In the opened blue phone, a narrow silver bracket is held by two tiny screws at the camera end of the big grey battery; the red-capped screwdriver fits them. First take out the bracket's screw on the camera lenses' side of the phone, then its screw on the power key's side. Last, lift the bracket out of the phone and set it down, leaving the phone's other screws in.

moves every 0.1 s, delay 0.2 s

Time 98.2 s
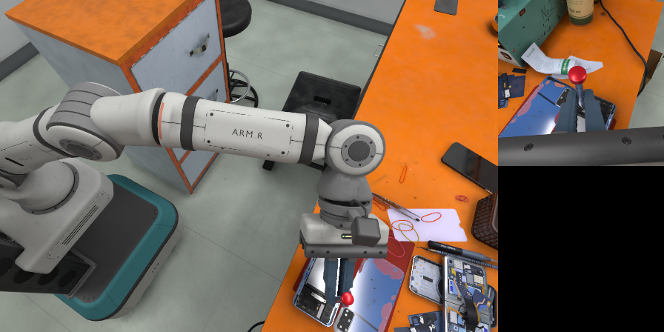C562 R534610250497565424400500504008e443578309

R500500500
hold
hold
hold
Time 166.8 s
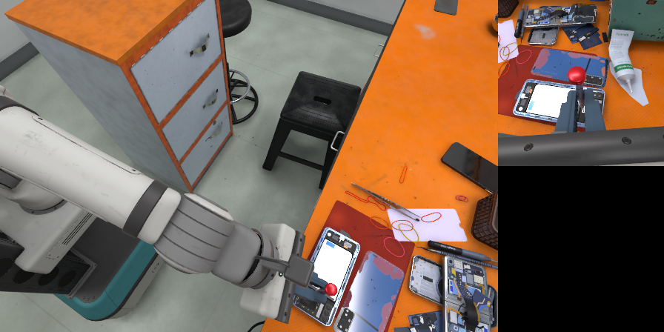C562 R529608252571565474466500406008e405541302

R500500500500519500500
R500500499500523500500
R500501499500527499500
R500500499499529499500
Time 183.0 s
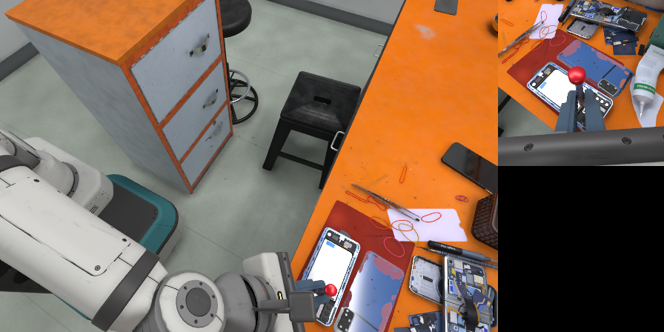C562 R529608252576564507509500400008e408546293

R500498500500523499500
R501499500500519500500
R501500500500518500500
R500499500500518500500
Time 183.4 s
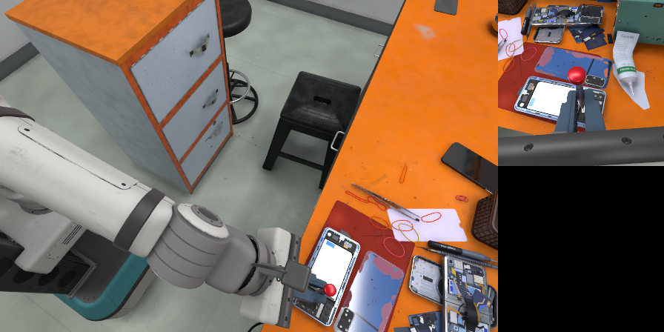C562 R529608252573565480473500404008e405541301

R500500500500517500500
R500500500500518500500
R500501499500522500500
R500500499500526500500
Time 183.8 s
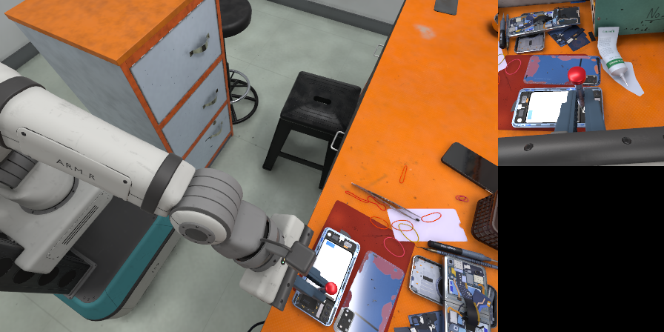C562 R529608253566565462450500413008e406541305

R500499499499529499500
R500500499499533499500
R500501499500540499500
R500503499500544500500
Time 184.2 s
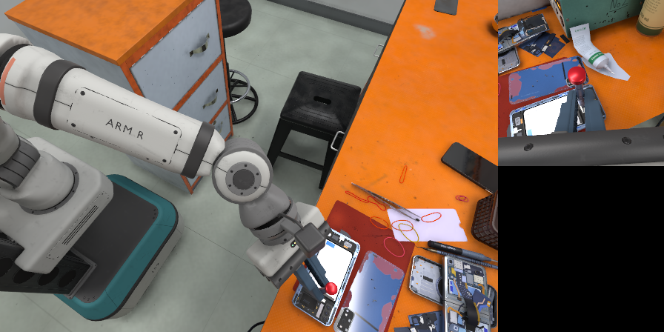C562 R529608252547565440422500438008e412544309

R500503500499542500500
R500503500499536500500
R499503500500522500500
R499502500500509500500
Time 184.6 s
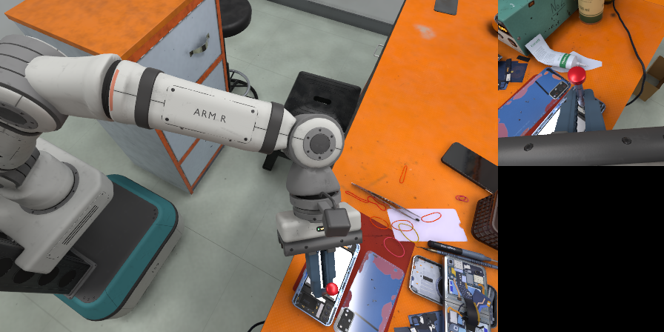C562 R529609253507564424400500492008e430559312

hold
hold
hold
hold
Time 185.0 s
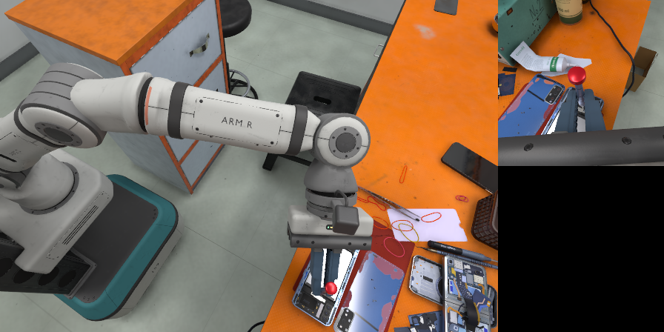C562 R529610253496564424400500505008e439569311

hold
R500502500
R500505500500499500500
R500505500500495500500
R499503500501490500500
R499503500501487501500
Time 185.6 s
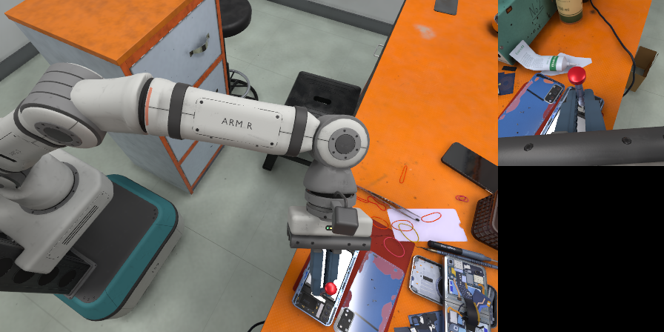C562 R529610253497564424400500505008e438569311

R499503500501486501500
R499503500501486501500
R499503500501485501500
R500503500501484501500
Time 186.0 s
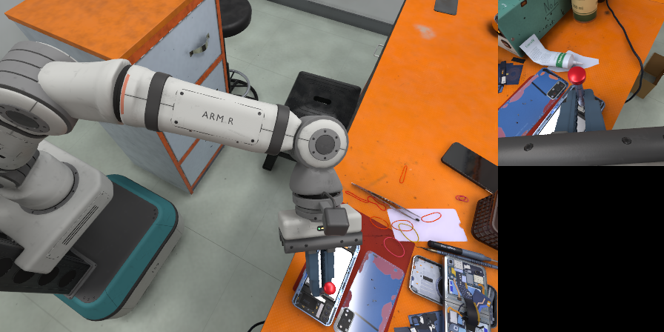C562 R528610253511564424401501486008e430558312

R500503500501483501500
R500502500501483501500
R500502500500482501500
R500502500500481501500
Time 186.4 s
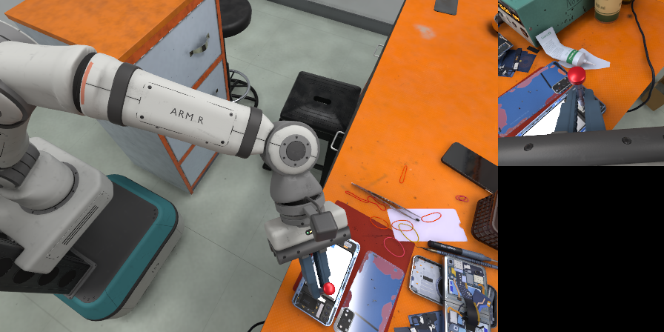C562 R528610252528564429407501464008e422551311

R500502500501480501500
R500502500501480501500
R500502500500480501500
R500502500500482501500
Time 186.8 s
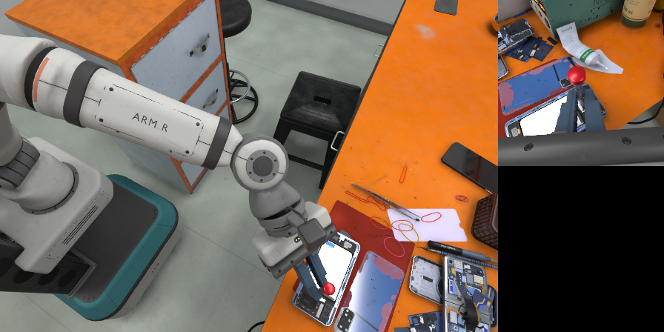C562 R529610252544564437418500443008e415546310

R500502500501484501500
R500502500501486500500
R500502500500487500500
R500502500500488501500
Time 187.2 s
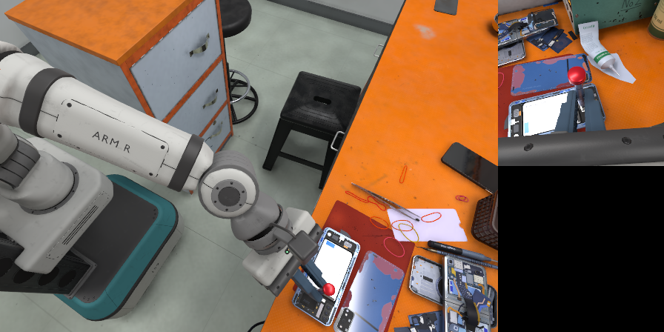C562 R529610252558565451435500424008e410542307

R501502500500489501500
R501502500500490501500
R500502500499490501500
R500502500500490500500
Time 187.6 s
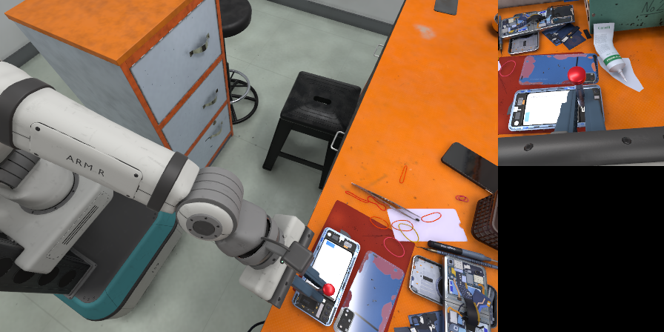C562 R529610252566565462450501414008e407541305

R500502499500490500500
R500502499500490501500
R501503500500490501500
R500503500500490501500
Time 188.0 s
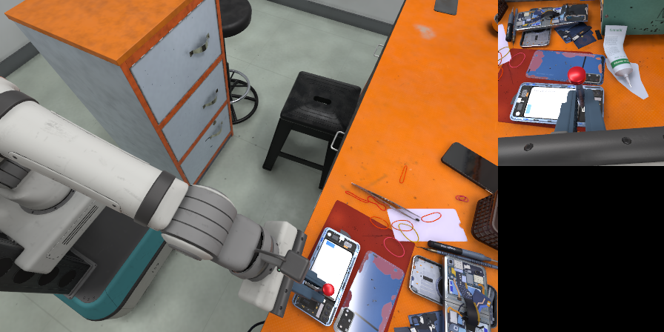C562 R529610252571564472463501407008e406541303

R500503500500489501500
R500503500500488501500
R500503500500488501500
R501503500500487501500
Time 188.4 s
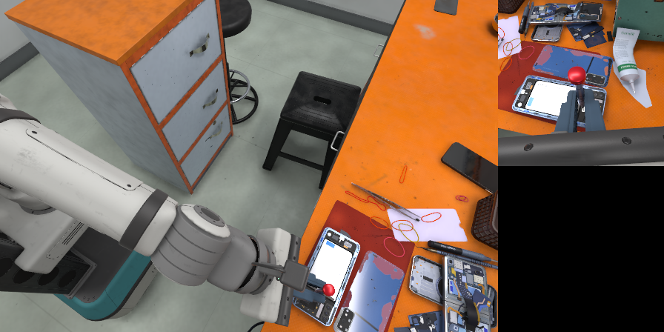C562 R529610252574564482477500403008e405541301

R501503499500485501500
R501503499500482501500
R501503500500481500500
R501503500500480500500
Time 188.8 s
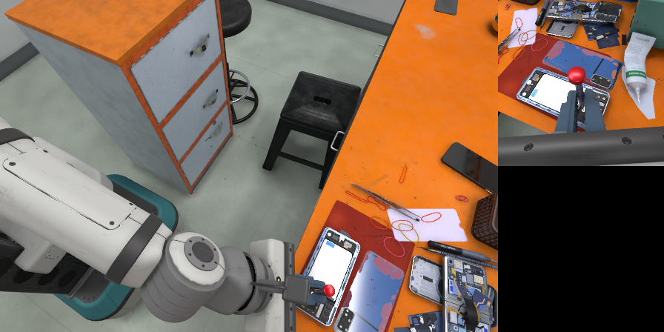C562 R529610252576564497495501400008e406543297

R501503500499480500500
R501503500499480501500
R501503500500481501500
R501503500500482501500
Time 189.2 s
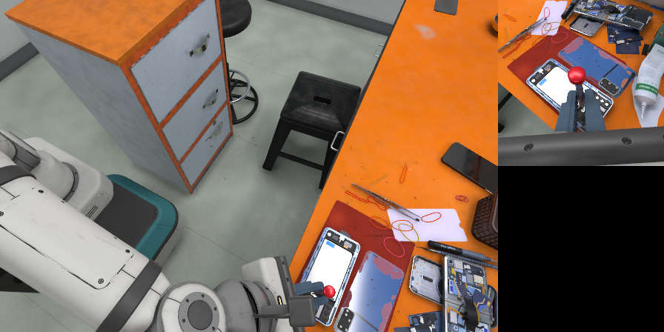C562 R529610252575564518523500403008e409547290

R501503500500483500500
R500503500499484500500
R500503501500485500500
R501503501500485500500
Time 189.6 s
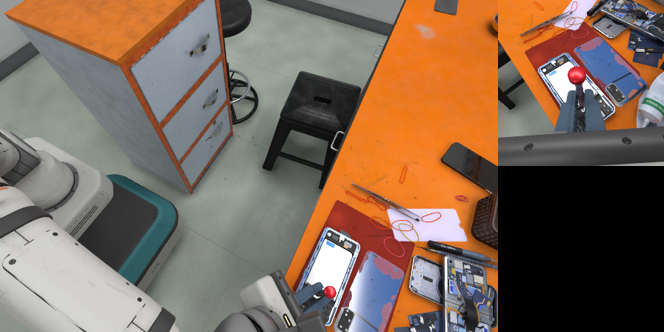C562 R529610252567564536547500412008e414555283

R501503500500486501500
R501503501500486501500
R501503501499487500500
R501503501500492500500
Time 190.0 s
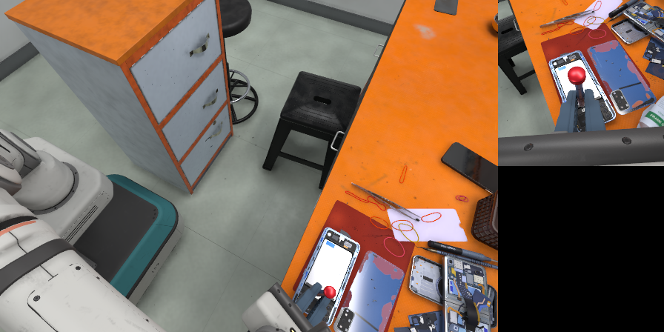C562 R529610252557564551566501425008e421565277

R501503501500497500500
hold
hold
R501500501
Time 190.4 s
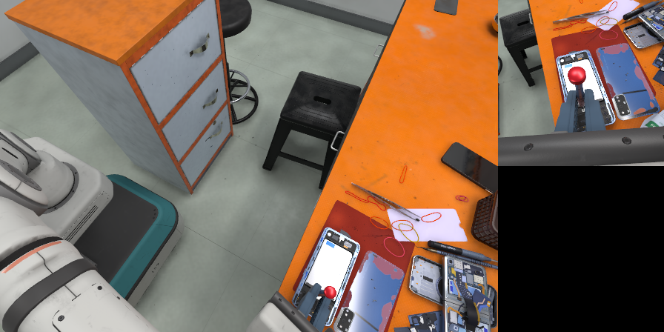C562 R529610252552564556573500432008e423569275

R501497501500502500500
R501495501500515500500
R500495500500529500500
R499495501499540500500
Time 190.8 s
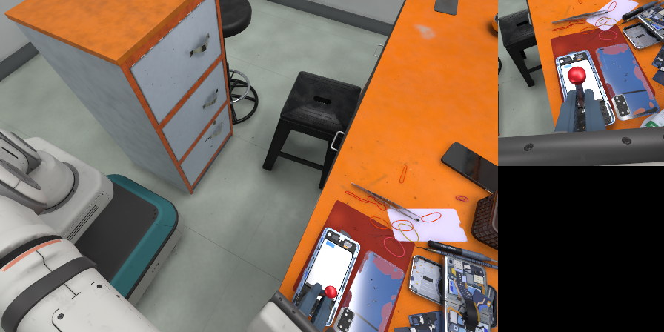C562 R529609252554564555571500430008e423569275

R499498500499545500500
R498497500499542500500
R499499499499535500500
R500500499499531501500
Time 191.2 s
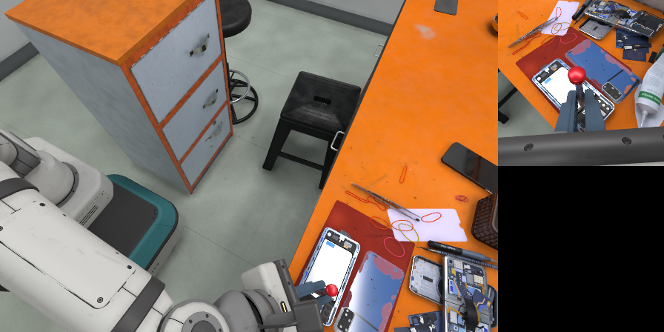C562 R529608253575564517522501402008e410549289

R500499500500528500500
R500497500500523499500
R501499500500519500500
R501500500500517500500
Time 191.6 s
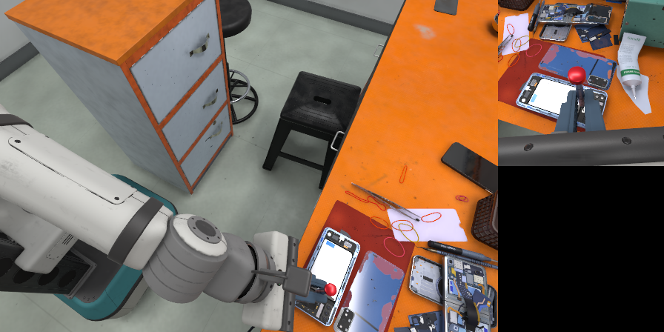C562 R529608253575565484479500402008e405541300

R500500500500517500500
R500500500500517500500
R500500500500518500500
R500501499500521500500
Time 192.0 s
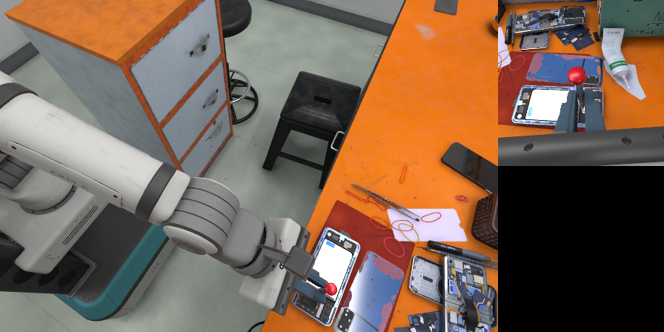C562 R529608253568565467456500410008e406541304

R500500499500526500500
R500499499500529499500
R500500499499532499500
R500501498499539500500
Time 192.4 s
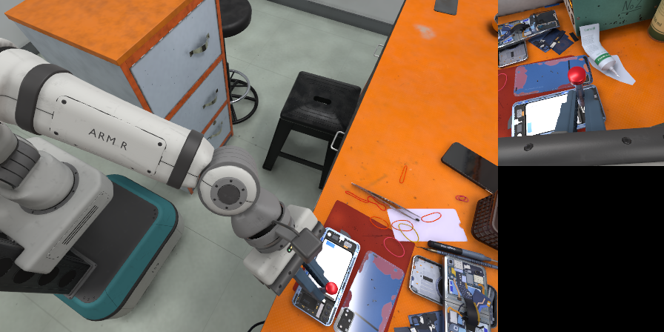C562 R529608253554565447430500429008e410543308

R500502499500544500500
R500504500500543500500
R499503500499537500500
R499503501499524500500
